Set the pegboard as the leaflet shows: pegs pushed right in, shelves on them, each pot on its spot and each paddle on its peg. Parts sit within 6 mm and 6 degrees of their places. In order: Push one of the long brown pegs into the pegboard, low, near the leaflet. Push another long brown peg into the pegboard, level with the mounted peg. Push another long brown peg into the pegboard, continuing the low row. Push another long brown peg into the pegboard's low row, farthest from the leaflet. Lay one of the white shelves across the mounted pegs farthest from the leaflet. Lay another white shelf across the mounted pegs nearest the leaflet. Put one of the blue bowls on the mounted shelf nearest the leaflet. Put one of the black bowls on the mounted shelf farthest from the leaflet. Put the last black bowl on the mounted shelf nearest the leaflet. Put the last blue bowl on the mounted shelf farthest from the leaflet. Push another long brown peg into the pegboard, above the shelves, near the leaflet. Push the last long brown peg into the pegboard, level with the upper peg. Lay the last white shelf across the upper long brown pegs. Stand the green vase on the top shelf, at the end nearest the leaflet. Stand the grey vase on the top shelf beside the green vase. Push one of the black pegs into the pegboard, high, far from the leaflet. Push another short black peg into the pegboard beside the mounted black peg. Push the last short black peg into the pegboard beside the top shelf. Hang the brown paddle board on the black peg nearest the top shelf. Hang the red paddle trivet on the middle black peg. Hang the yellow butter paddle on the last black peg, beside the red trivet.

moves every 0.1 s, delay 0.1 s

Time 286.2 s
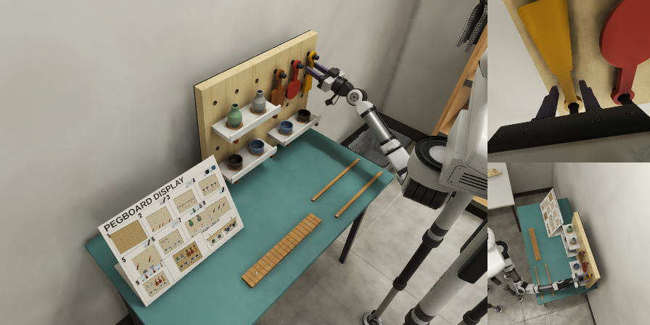C544 R570682572430484569430500429040e654727459

hold
hold
hold
hold
R503500497
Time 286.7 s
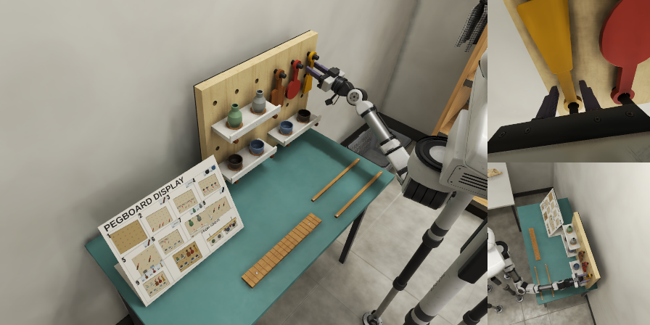C544 R570682572430483569430500429040e654727460

R507500493
R514500487
R519500481500500500530e512510482
R525500476
R529500472
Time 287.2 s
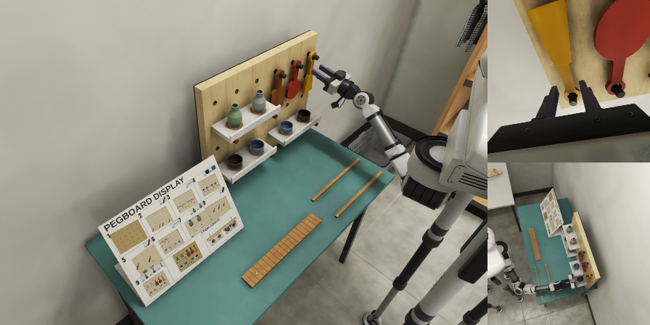C544 R576682566430484570430500429040e657730455

R531500469
R531500468e511516469
R525500474
R517500483e500510483
R508500492e496506492
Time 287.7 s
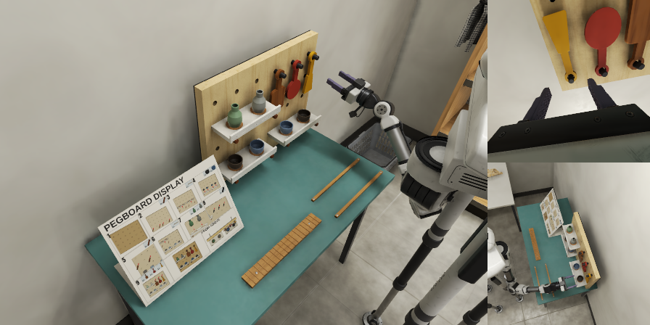C544 R591682551430483570429500429070e662738440

hold
hold
hold
hold
hold
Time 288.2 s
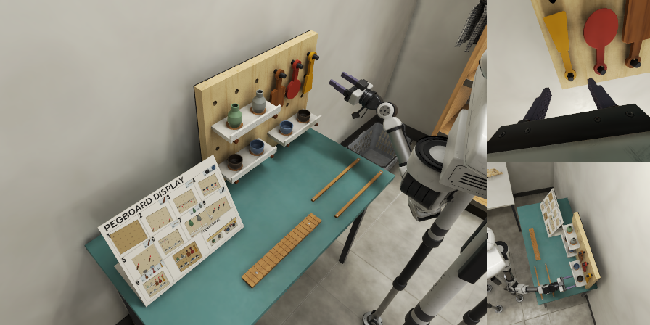C544 R592682550430483569430500429070e661740438

hold
hold
hold
hold
hold
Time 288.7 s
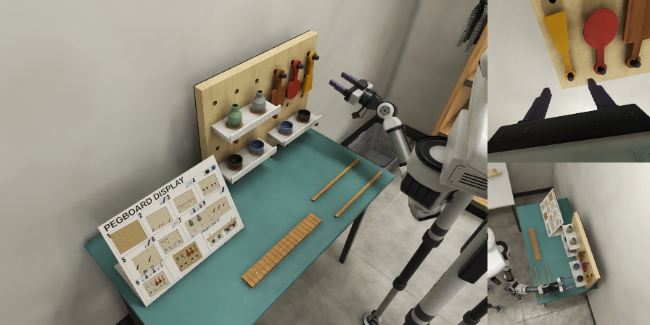C544 R592682550430483569430500429070e661740438

done
